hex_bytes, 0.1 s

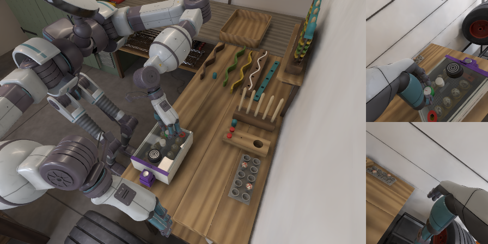R -116 597 171, -1 100 0, 90 1 -44, 119, tips 21 -14 152, 30 130 154, 6 130 155. L -79 751 554, -1 100 2, -74 -2 67, 25, tips 22 -34 153, 33 -79 154, 9 -79 154. Base. Camera 880, -1 78 63, 100 2 0

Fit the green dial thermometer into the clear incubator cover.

8008008008008008000008008008008008008008008008008017FF834800800800EA4800800800800800800800800800800800800
